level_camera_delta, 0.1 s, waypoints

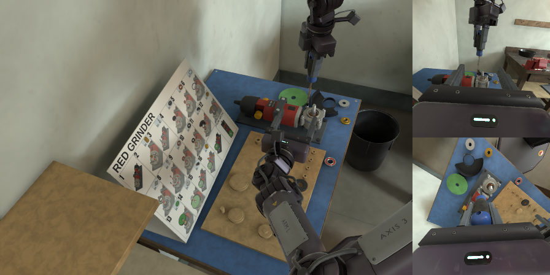R 218 677 817, -6 100 -1, 24 0 -97, 33. L 154 705 658, 43 -1 90, 90 0 -43, 75. Base. Camera 898, -9 75 66, 99 12 0

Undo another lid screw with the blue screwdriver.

R501504500500421500468 L499501500499500500500 B501500500
